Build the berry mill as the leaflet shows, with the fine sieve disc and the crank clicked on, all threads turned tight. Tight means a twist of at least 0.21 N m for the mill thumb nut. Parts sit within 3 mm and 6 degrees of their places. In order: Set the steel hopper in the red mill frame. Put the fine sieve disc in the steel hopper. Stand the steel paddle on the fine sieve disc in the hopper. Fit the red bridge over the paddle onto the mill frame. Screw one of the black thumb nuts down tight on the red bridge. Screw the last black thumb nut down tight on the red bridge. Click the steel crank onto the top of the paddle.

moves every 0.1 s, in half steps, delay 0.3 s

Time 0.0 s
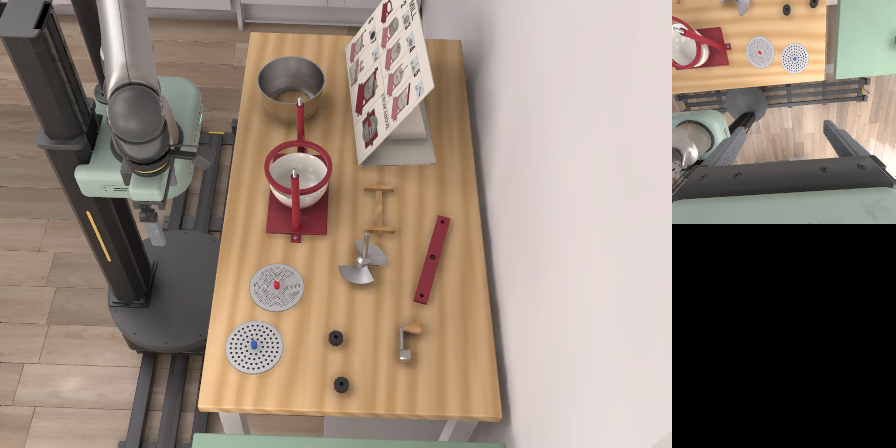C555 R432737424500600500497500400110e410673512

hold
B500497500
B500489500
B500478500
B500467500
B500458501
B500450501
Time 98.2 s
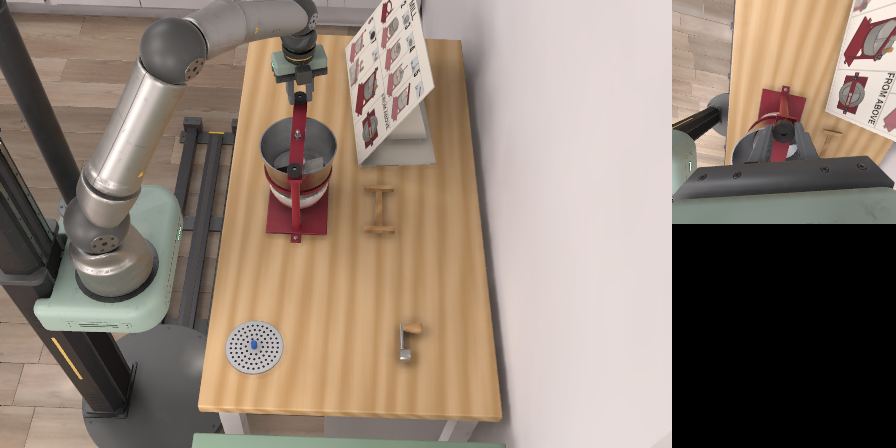C555 R484782533500600500598500518029e438686465

R504500501500608500500
R504500501500610500500
R504500501500610500500
R504500501500608500500
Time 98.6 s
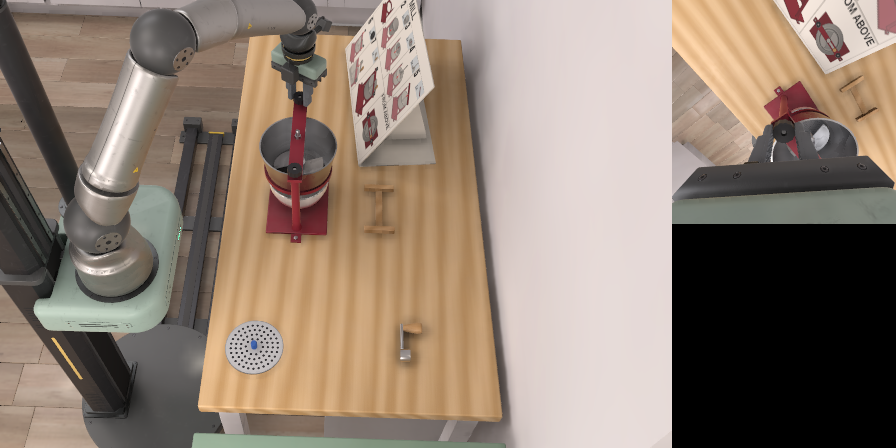C555 R484782534500600500579500439029e434685469

R504500500500610500500
R504500500500610500500
R504500500500608500500
R504500500500608500500
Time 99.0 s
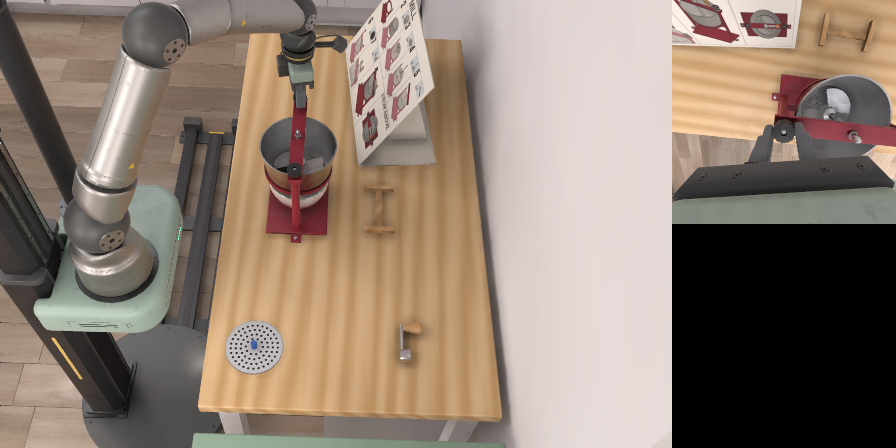C555 R484782534500600500508500400029e430685472

R504498500500610500500
R503498499500606500500
R503498499500584500500
R503498499500558500513
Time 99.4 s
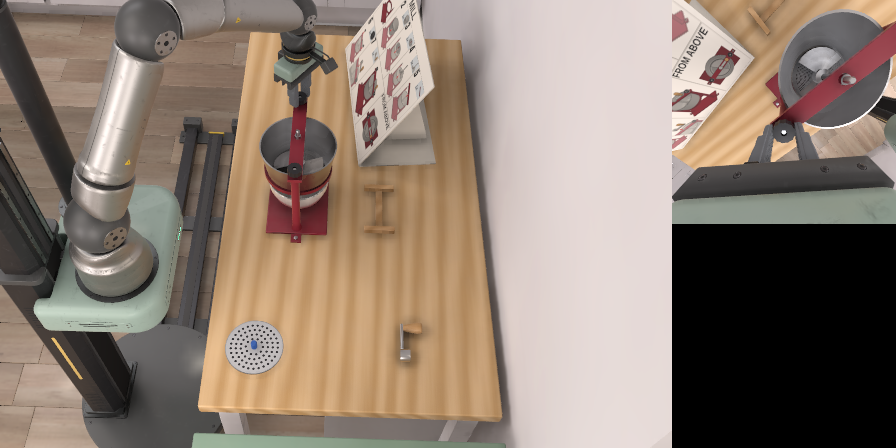C555 R484782534500600500431500427029e427685475

R503498499500530500500
hold
R501502498500502500500
R501502498500494500500
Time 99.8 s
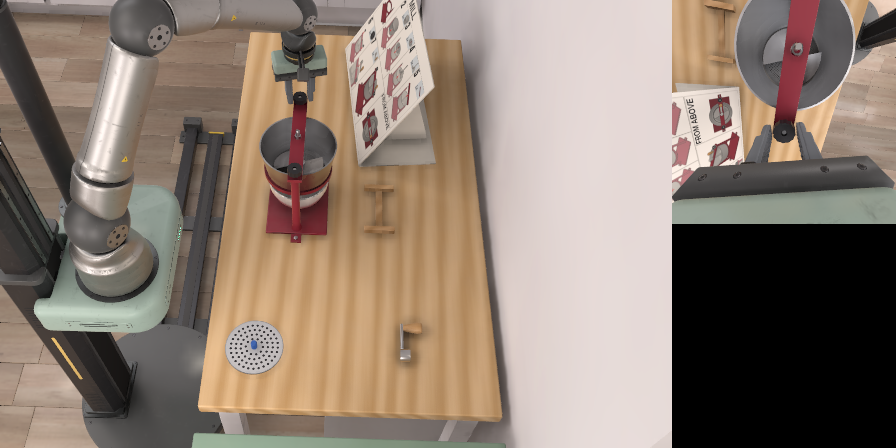C555 R484782534500600500401500483042e424685478

R500500500500456500500
R500500500500418500500
R500500500500402500500
R500500500500400500500
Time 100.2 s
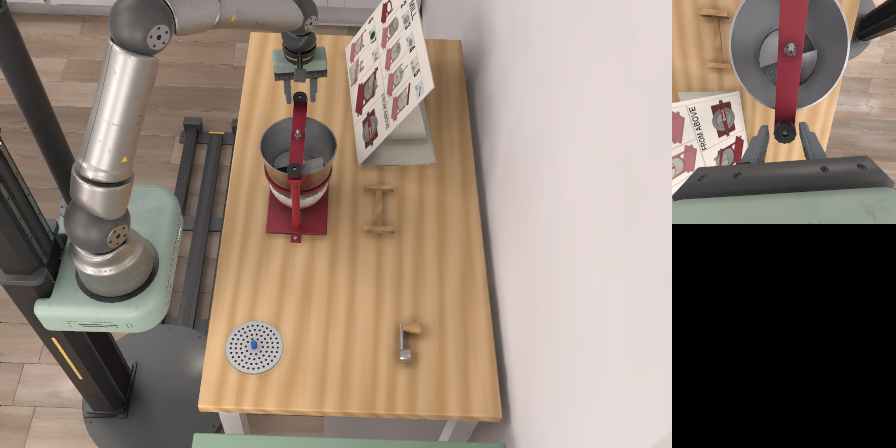C555 R484782534500600500401500486042e424685478

R499500502500400500500
R500500500500400500500
R500500500500400500500
R500500500500400500500
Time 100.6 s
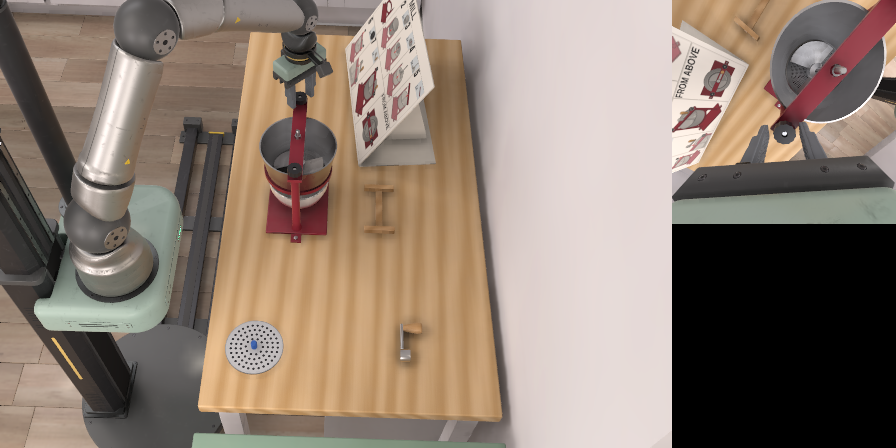C555 R484782534500600500433500426042e427685475

R500500500500400500500
R500500500500400500500
R500500500500400500500
R500500500500400500500
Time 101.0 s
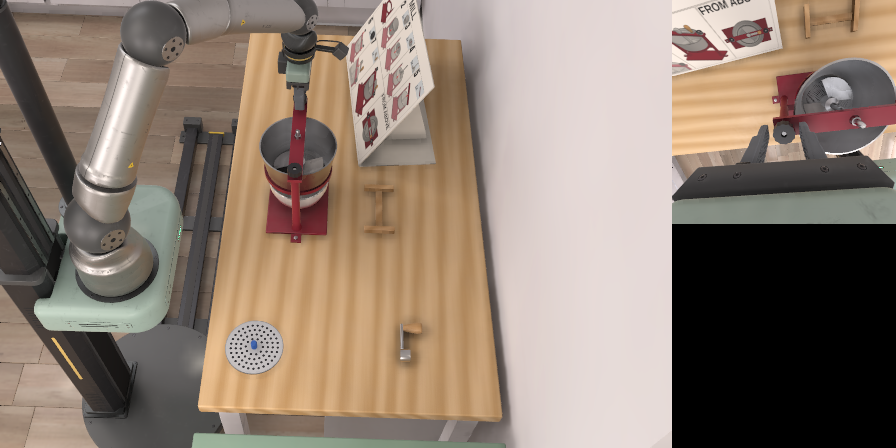C555 R484782534500600500503500400042e430685472

R500500500500400500500
R500500500500400500500
R500500500500400500500
R500500500500400500500
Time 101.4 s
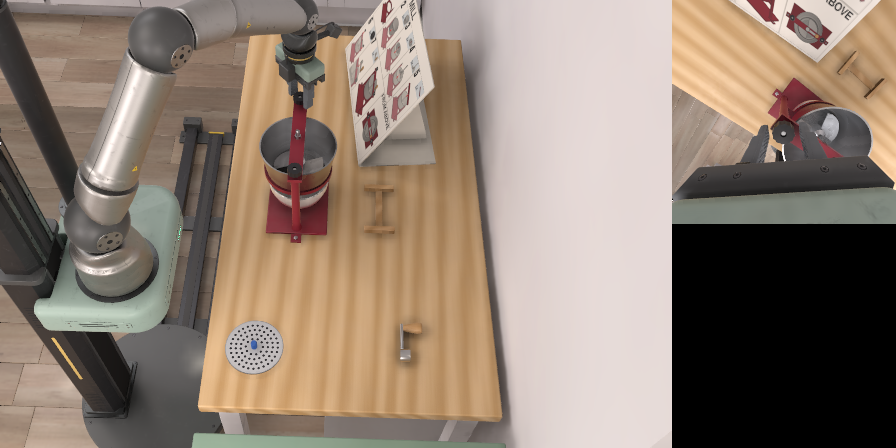C555 R484782534500600501572500430042e434685469

R500500500500400500500
R500500500500398500500
R500500500500400500500
R500502500500400500500
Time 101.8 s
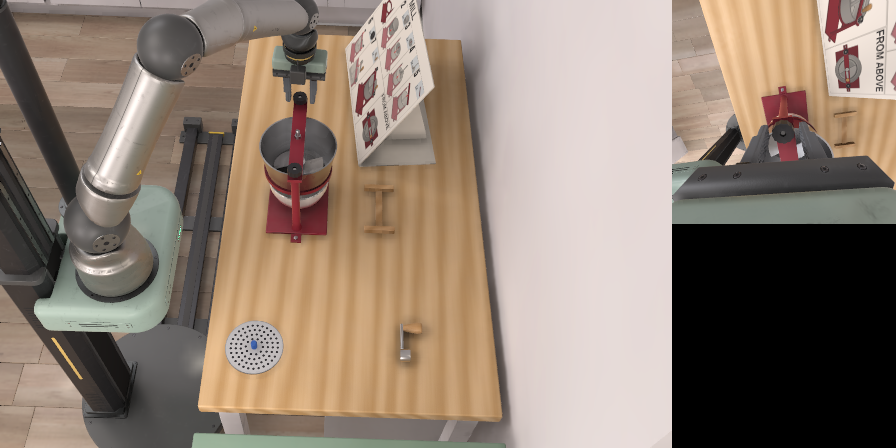C555 R484782534500600500600500500042e437686466

R500500500500400500500
R498500499500400500500
R500500500500400500500
R500500500500402500500
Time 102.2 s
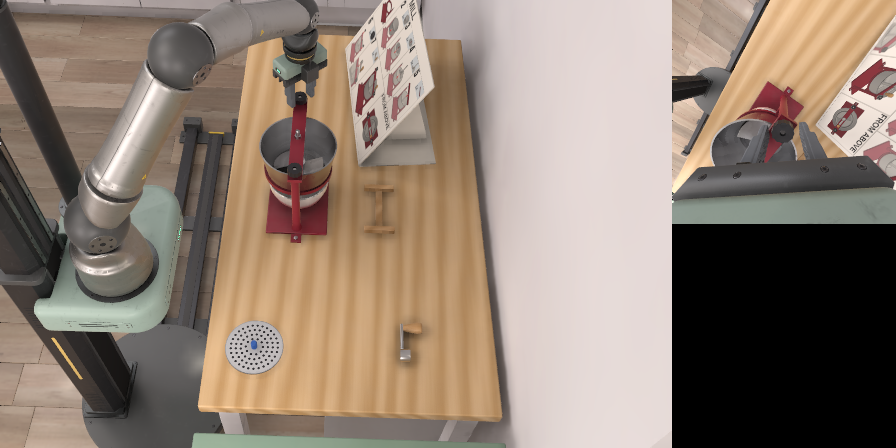C555 R484782534500600500572500570042e442688463

R500500500500422500500
R501502498500444500500
R500500500502470501500
hold
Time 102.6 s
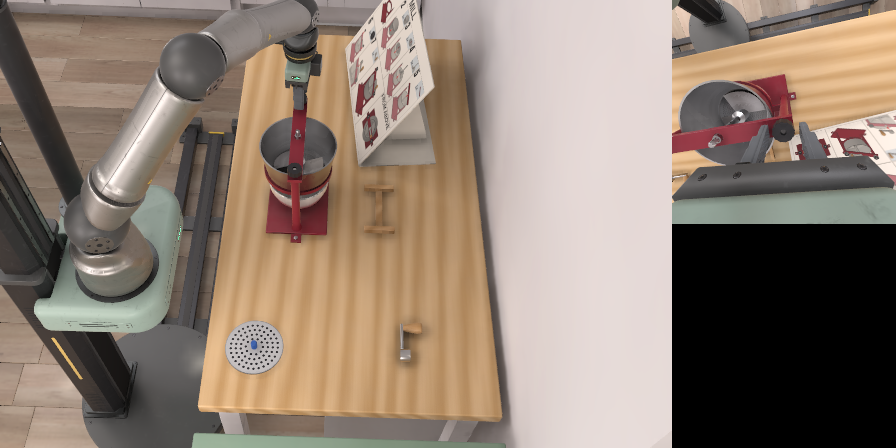C555 R484782534500600500504500600042e446690459

R500500500500500500500
R500500500500500500480
hold
hold
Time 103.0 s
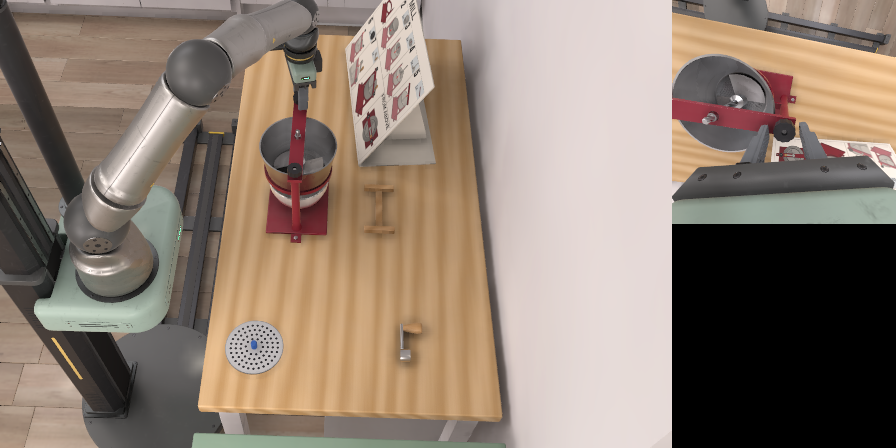C555 R484782534500600500477500597042e448690457

hold
R500500500500500500492
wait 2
R500500500500546500500
R500500500500594500500
R500500500498608499500
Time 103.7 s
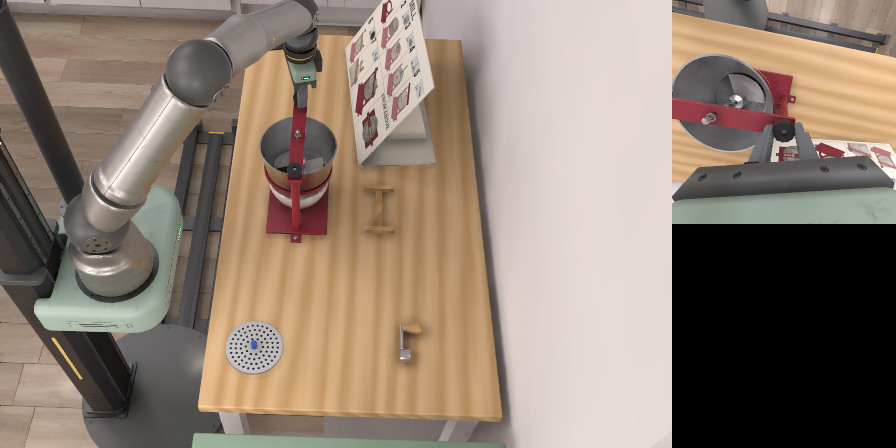C555 R484782534500600500477500597029e448691457

R500500500498608499500
R500500500500608500500
R500500500500608500500
R499500502500608500500
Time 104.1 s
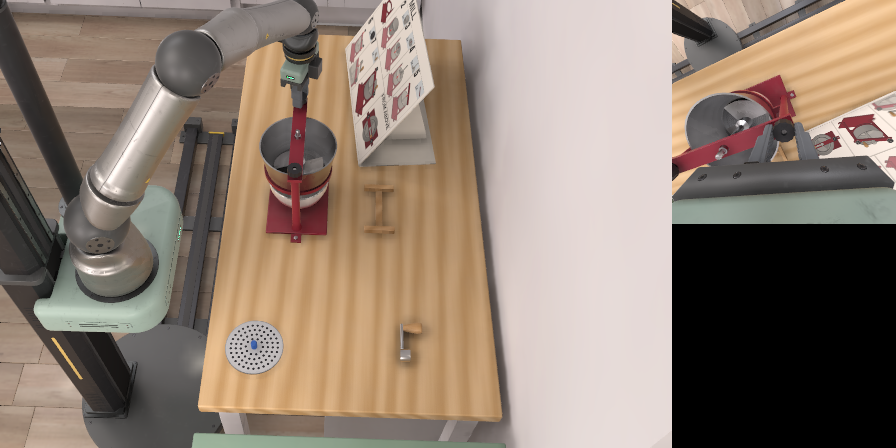C555 R484782534500600500542500591029e444689460

R501500503500610500500
R501500503499610502500
R501500503499608502500
R501500503500608500500
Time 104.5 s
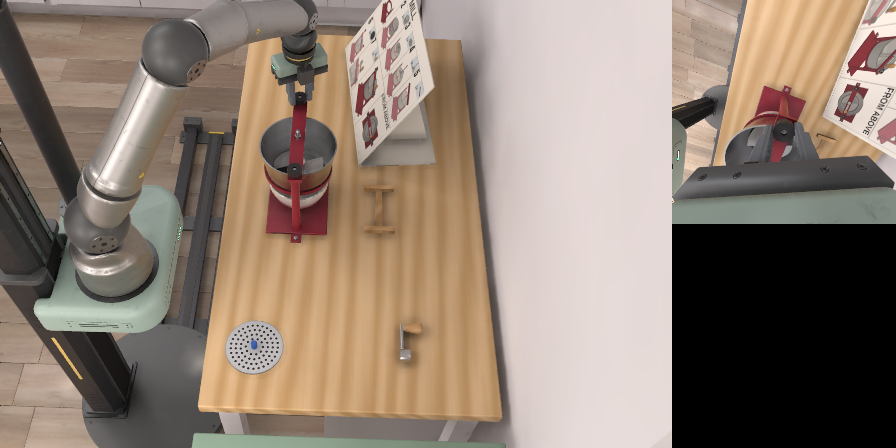C555 R484782533500600500595500530029e439686464

R503500503500610500500
R504500501500610500500
R504500501500608500500
R504500501500608500500
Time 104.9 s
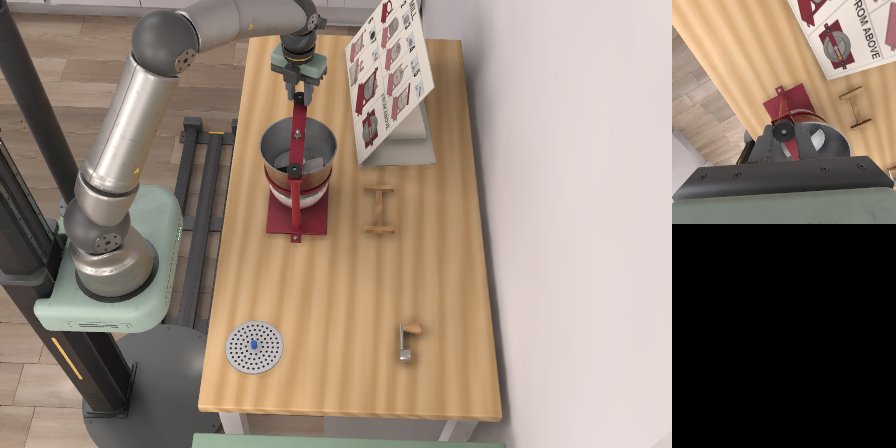C555 R484782533500600500586500450029e435685468

R504500501500610500500
R504500501500610500500
R504500500500608500500
R504500500500608500500
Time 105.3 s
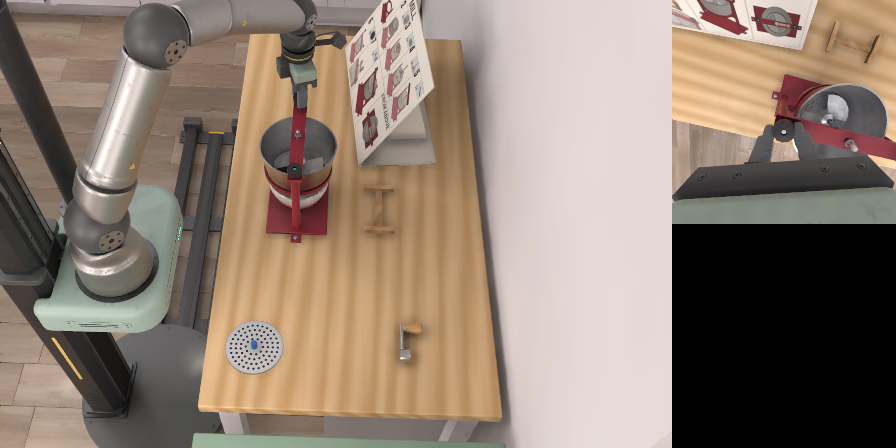C555 R484782534500600500521500402029e431685471

R504498500500610500500
R504498500500610500500
R504498500500610500500
R503498497500610500500
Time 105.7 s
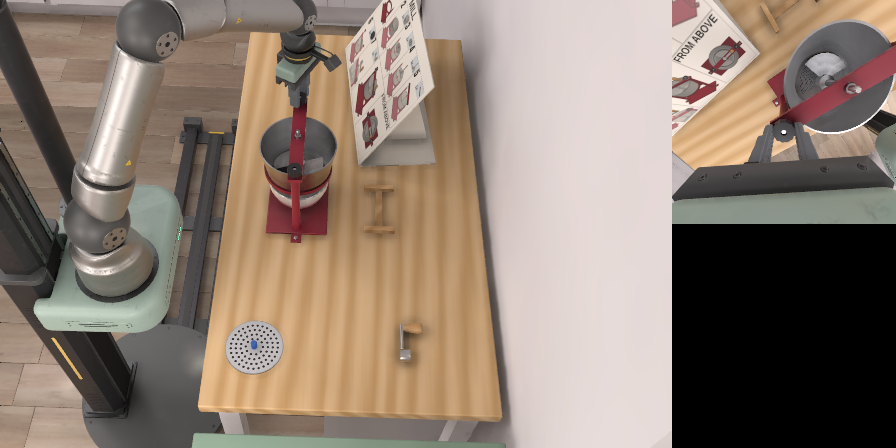C555 R484782534500600500442500419029e428685474

R503498497500604500500
R503498497500584500500
R503498497500560500500
R501498498500534500500
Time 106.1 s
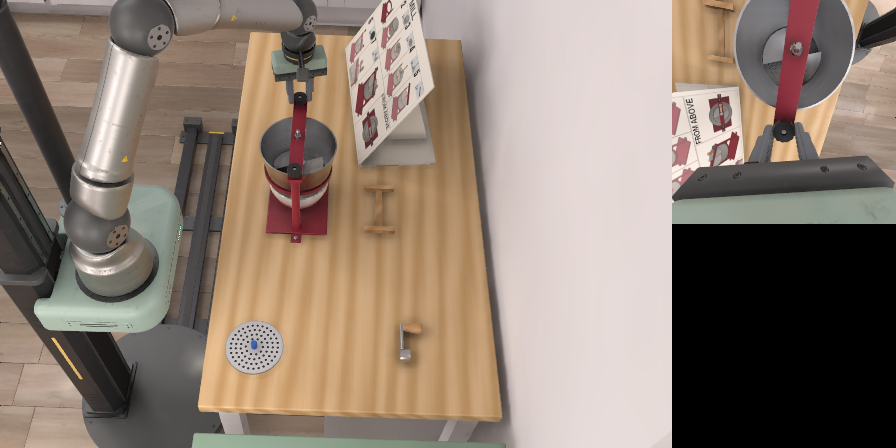C555 R484782534500600500401500488029e424685478

hold
R502498501500506500500
hold
R503498499500504500512
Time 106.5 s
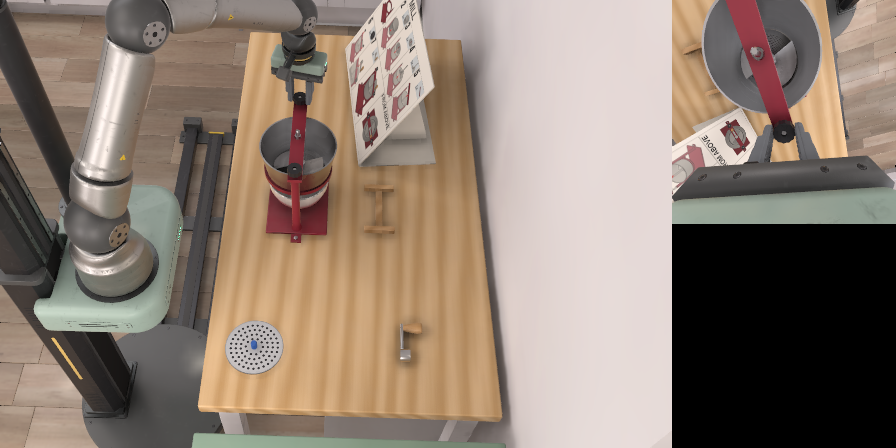C555 R484782534500600500403500524030e423685479

hold
R500500500
hold
hold
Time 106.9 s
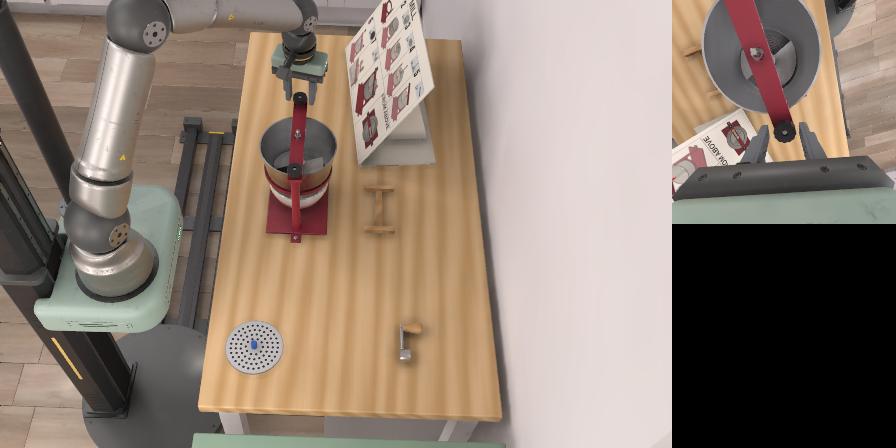C555 R484782534500600500403500526042e423685479

hold
R501490498
R503480493500498500500
R511468476499494502500
R522464459499490504500
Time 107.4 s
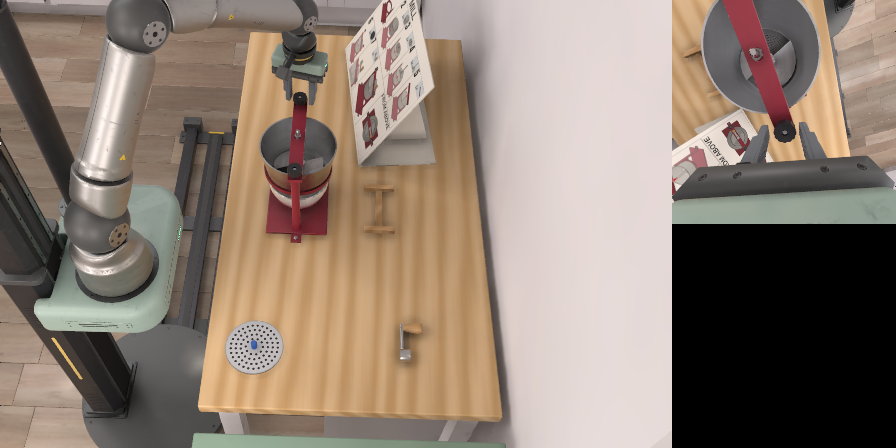C555 R484782534500600500403500526042e423685479

R533476436500482504500
R541492421500474506500
R544508414501468509500
R544518414500466511500
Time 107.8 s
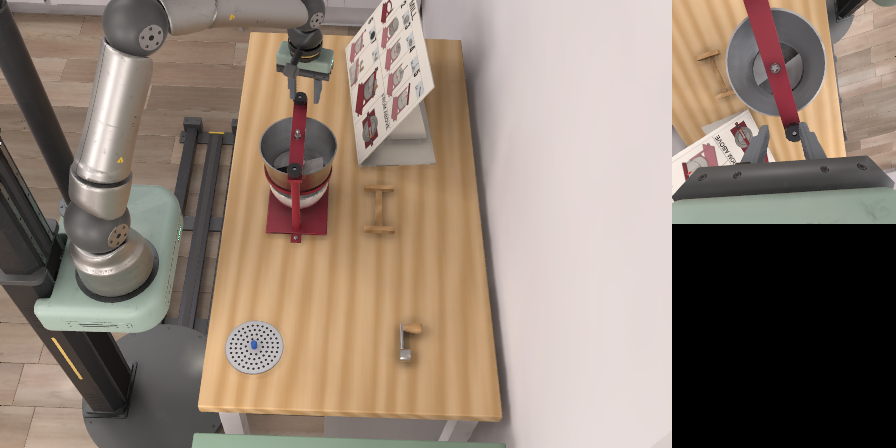C555 R488775527498600500402498520042e423683476

R542522411500464511500
R544524412503464510500
R544526414503466510500
R544526414503466510503
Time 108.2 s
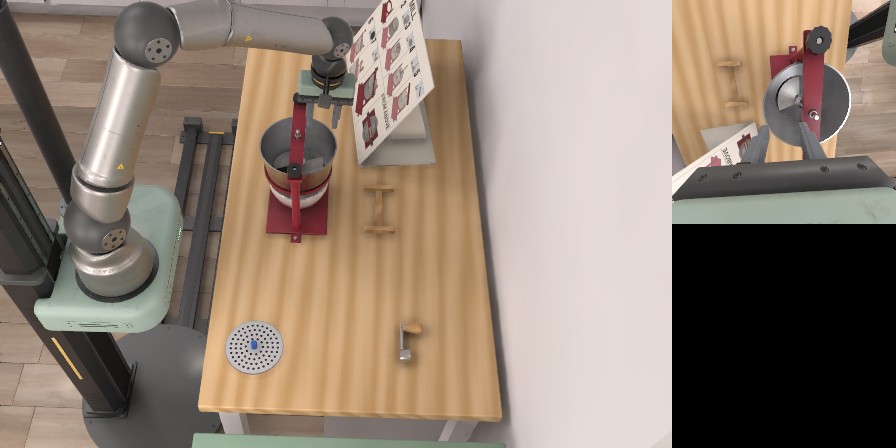C555 R497777508491600499400491496042e428683469

R543528416505464510500
R542530413505464508500
R542530413505466508500
R541530415505466510500
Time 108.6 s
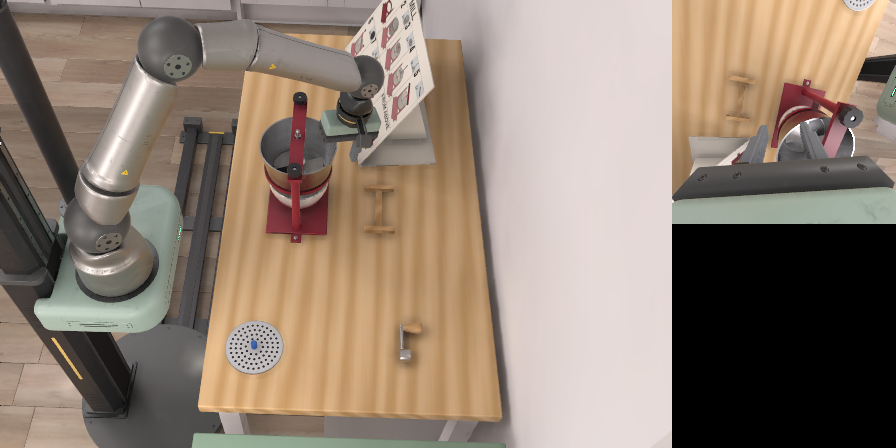C555 R507783489484599499406484469045e437686465

R543532416506466511500
R543534416507466509500
R541534415507466509500
R540534417509466510500
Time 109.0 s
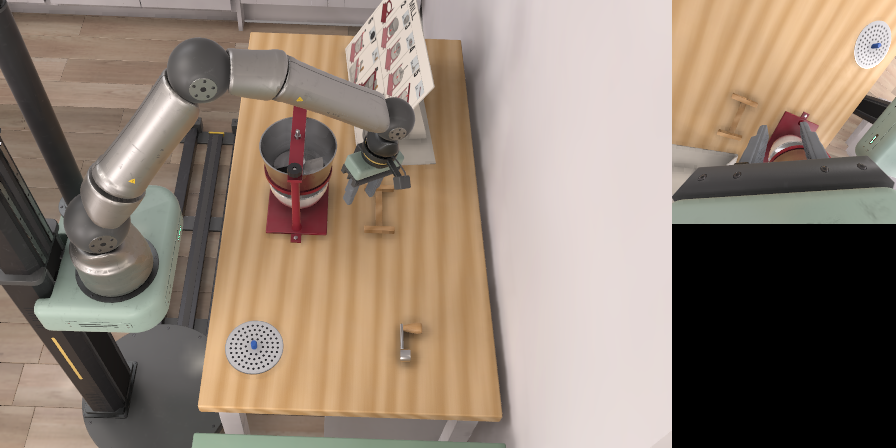C555 R516790470477597498419479445045e448691459

R540534417509466510500
R541534415509466510500
R541534415511466511500
R540536417511468511500
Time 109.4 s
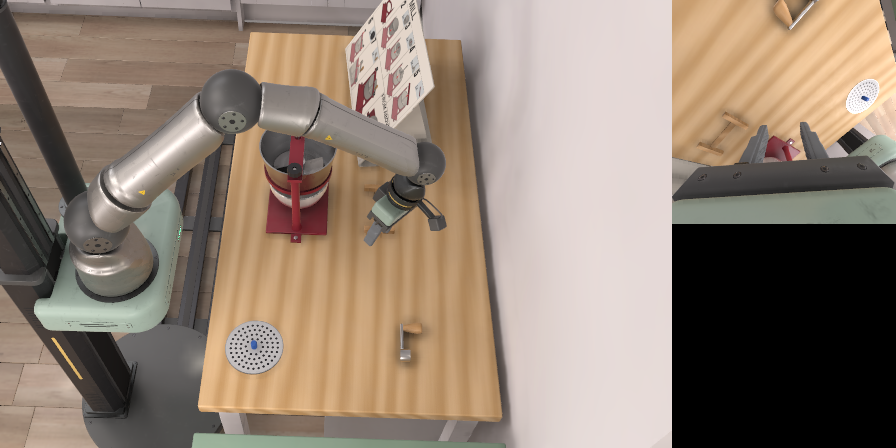C555 R526797451470595497438478425045e461700451

R538538416512468509500
R538538416512468509500
R538540416513468511500
R537542420513468511500
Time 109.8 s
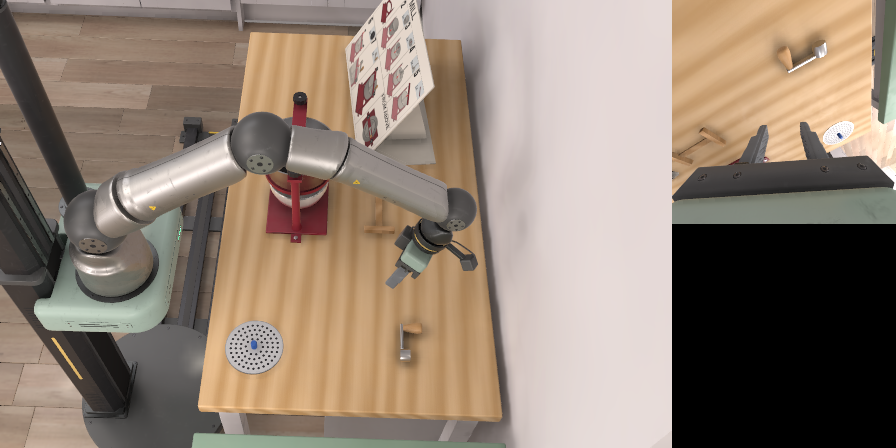C555 R535805432463593497461481410045e472713441

R532544422512472509500
R526544431509480505500
R517538449506488502500
R510526468502494501500
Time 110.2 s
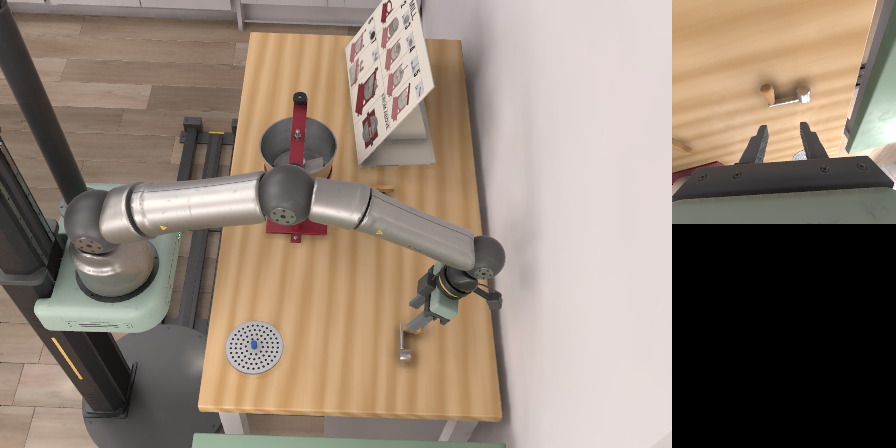C555 R543814414456590496486489402045e482732430

R506510485
R502504494
R500500500
hold
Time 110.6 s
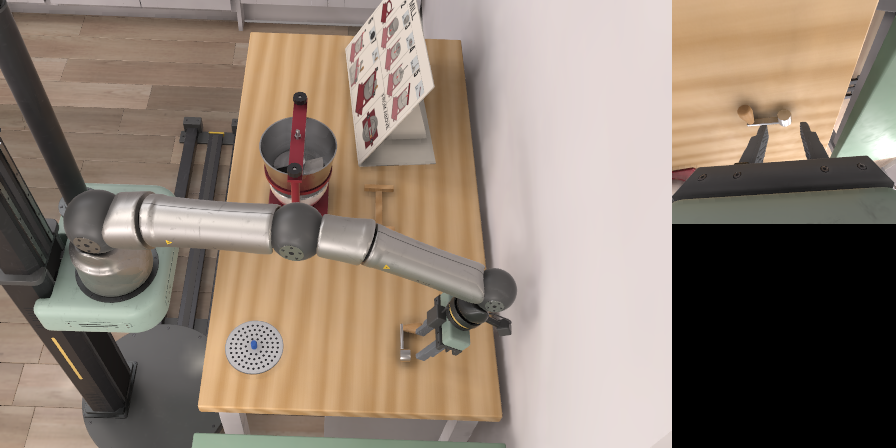C555 R546821404454589496494492400045e486749423

hold
R497508501
R493518502500498500500
R489530502
R485538501500498500497
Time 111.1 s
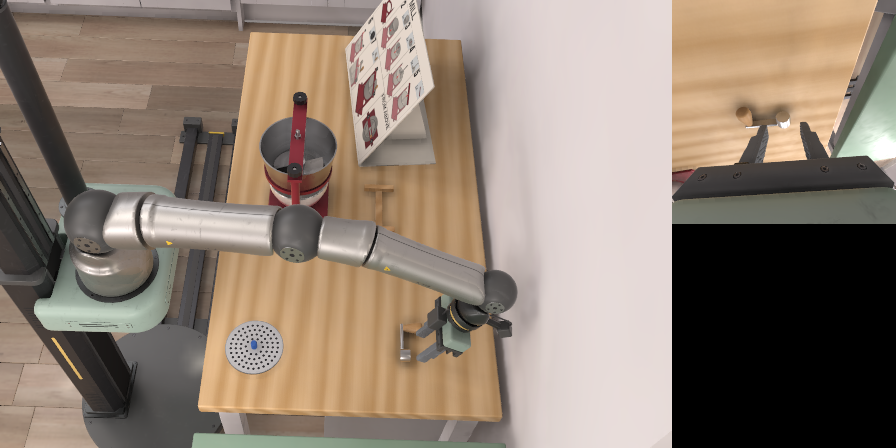C555 R546821403455589496494492401045e486750423

R484536498
R485530499
R490518498
R494510498
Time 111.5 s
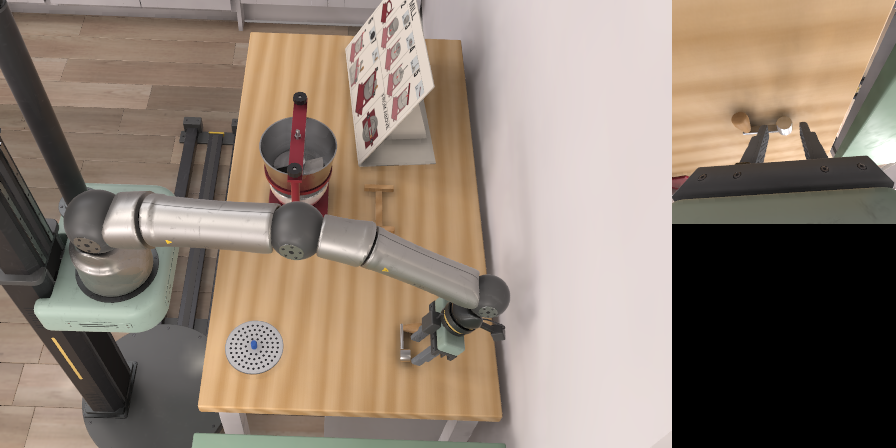C555 R544827404455589495495492400042e486749424

R498504499
hold
R500500500500500500460
R500500500500500500460
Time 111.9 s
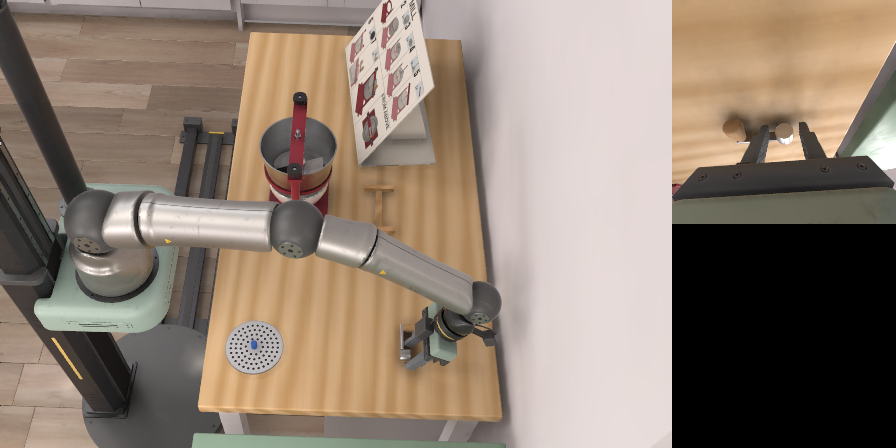C555 R542832403454589495495492400042e486747423

R500500500500500500475
hold
hold
hold
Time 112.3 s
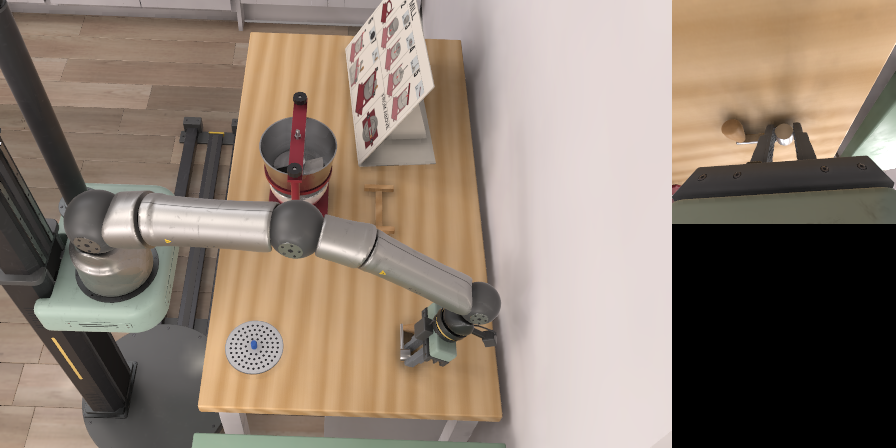C555 R542832403455589495495492400025e486747423

R499492502
R498480506
R492458516506490502500
R485440528513478505500
R473430548522462510500
R463430563531448514500
R456432575537438514500
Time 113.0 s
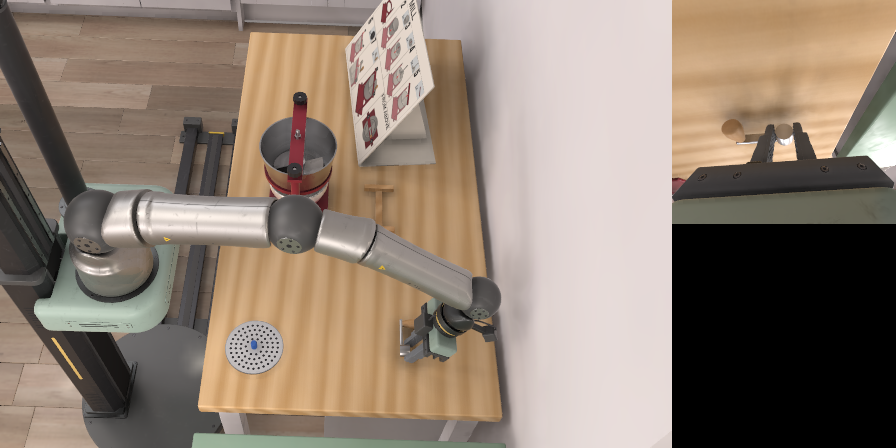C555 R541827405454589495498493400025e485743424

R453438578543436516500
R453442583545434517500
R453446583547436516500
R451446584548438514500
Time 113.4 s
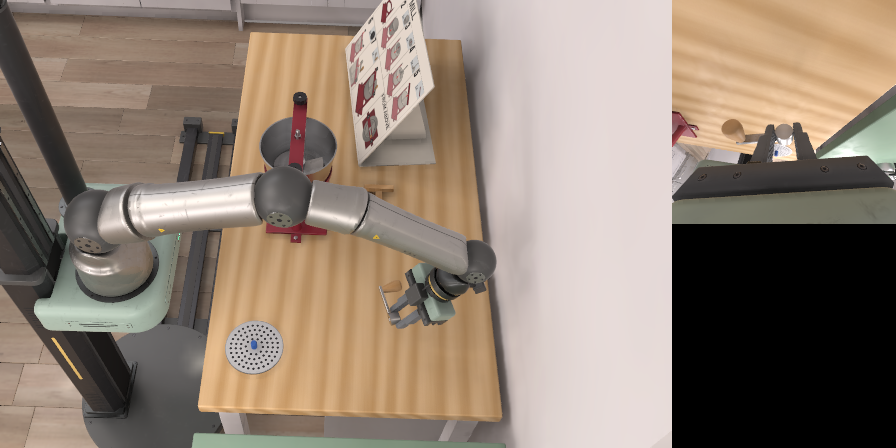C555 R533812418448586496535516408025e480728428

R451448584550438515500
R450450586552438515500
R452452587552440515500
R452452587554442514500
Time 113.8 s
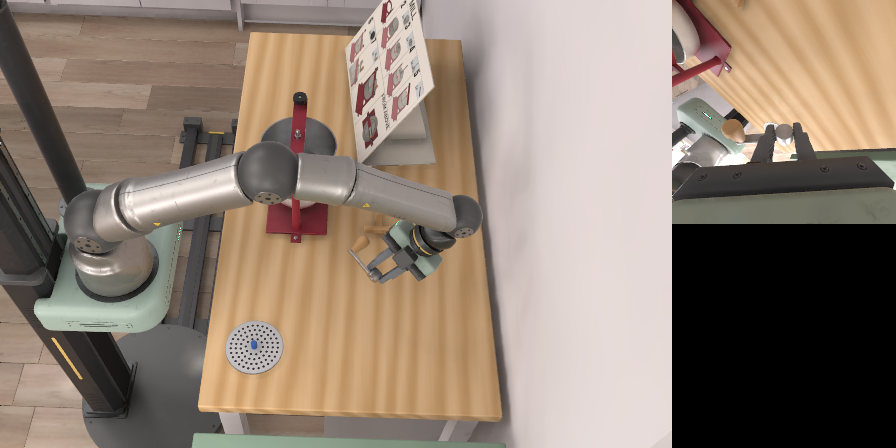C555 R523800436441580497569549446025e475717431

R452452587556444515500
R450454586557446513500
R449456588557446513500
R449456590559446514500
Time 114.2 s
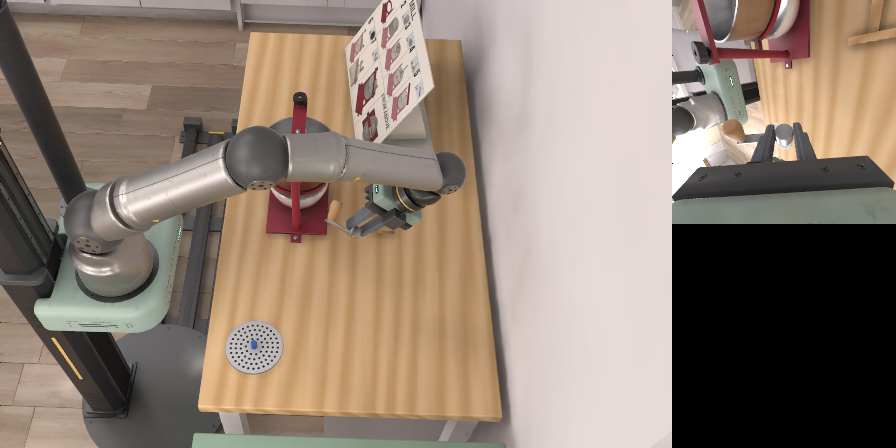C555 R512789456433574498574567505025e471711433

R451458590562448513500
R451460588563450513500
R449462588563452513500
R449466590560456512500
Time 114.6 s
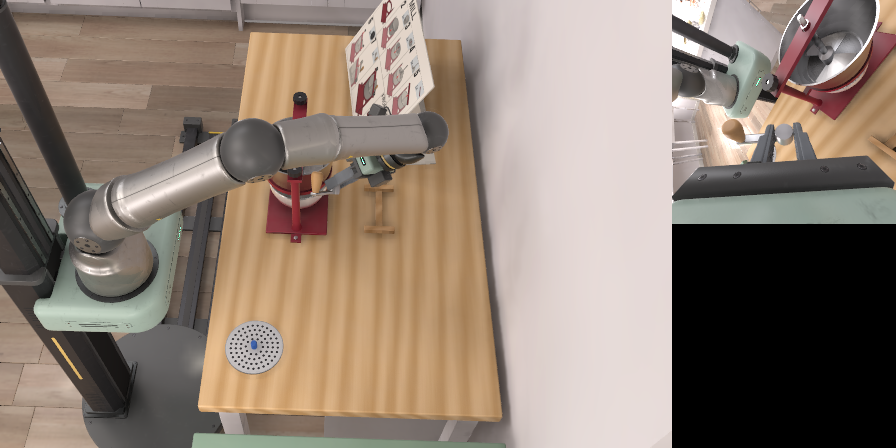C555 R500779475426567499552558562025e469709434

R449472588556462511500
R459490574544472508500
R470508557528482504500
R483514534
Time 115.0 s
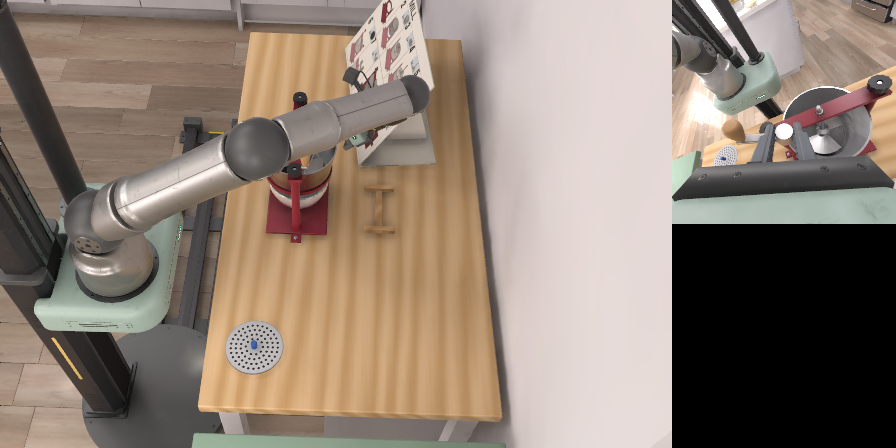C555 R489771495420560501518523596025e471711437

R493514512
R499510502500500500500
hold
hold
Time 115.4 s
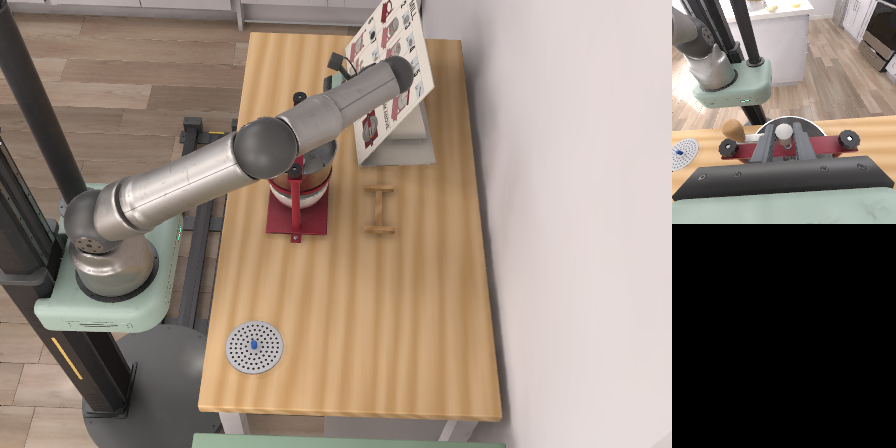C555 R482771508417556501502500600025e474715440

hold
R500502500499502502500
R502506501500502504500
R503510499500502504500
R503514499501502503500
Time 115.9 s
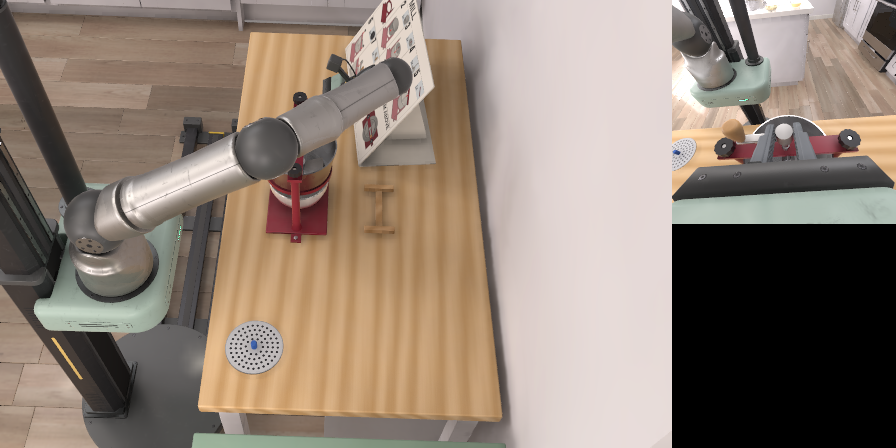C555 R482772508417556501502500600025e474715441

R503516499
R502518501
R500516500
R498514499
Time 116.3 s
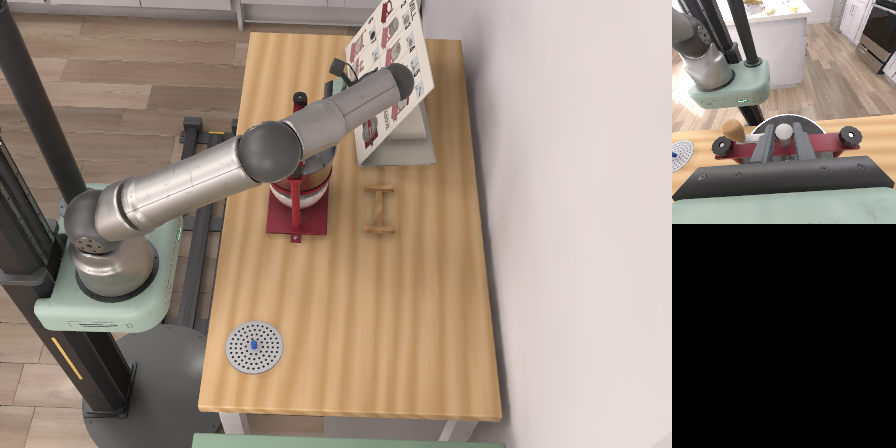C555 R482774508416554503503499600025e475717440

R500510500
R500506500
hold
hold
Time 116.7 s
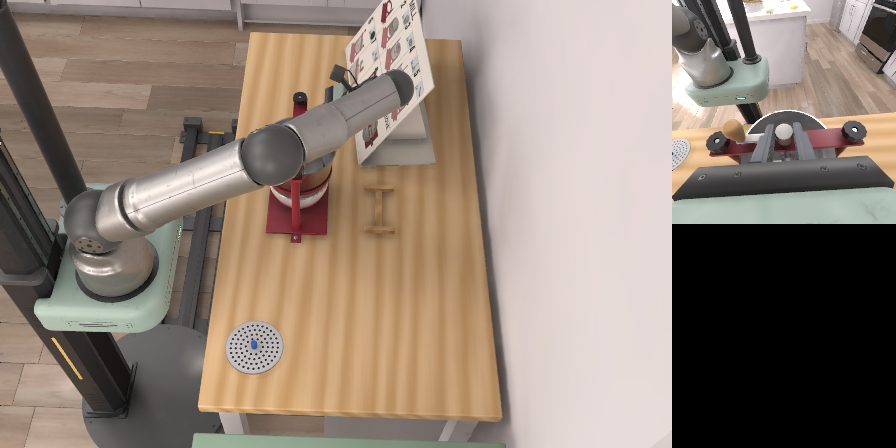C555 R482778508416554503504499600025e476719440

R500504500
R497506501
R497514501
R497520501
R496526500
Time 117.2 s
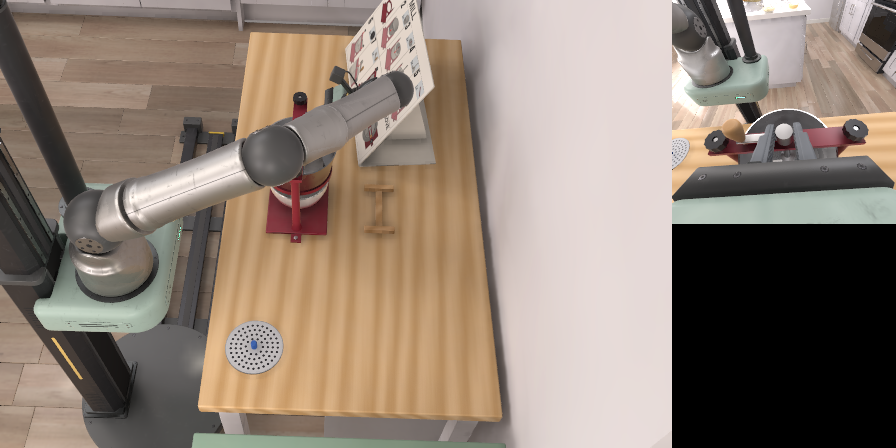C555 R482778508416554503504499600025e476719440

R496530500
R496530500
hold
R496524500
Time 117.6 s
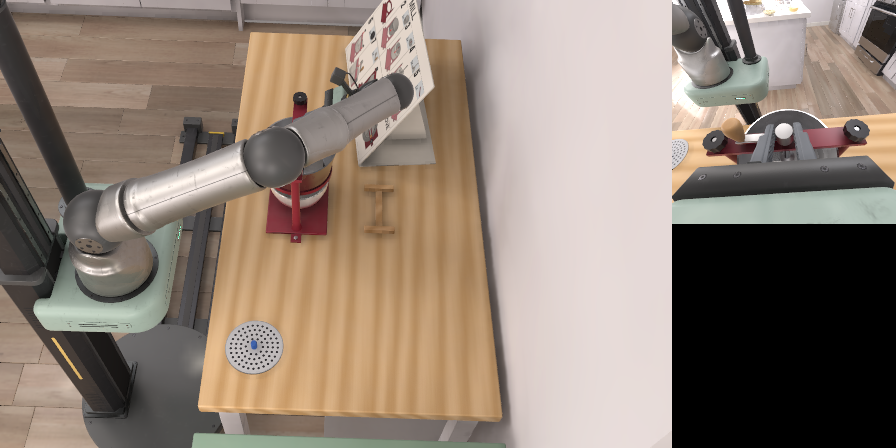C555 R482779508415553503503499600025e477720440

R498516499
R500506500
R500498500
R502492501
R502488501
